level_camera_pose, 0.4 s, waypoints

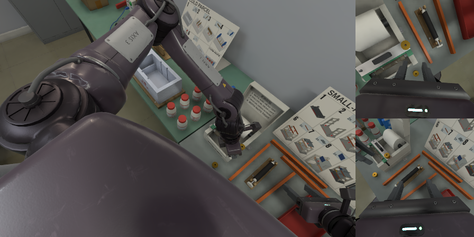R 404 592 59, 2 76 65, 100 0 -3, 61. L 224 642 207, 32 94 -13, 3 -14 -99, 38. Base. Camera 767, 0 87 49, 100 0 0
R601648265502576565600500497061 L556660302532594487503486401038 B500500500

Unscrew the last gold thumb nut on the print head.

L564660306513599494425506434038
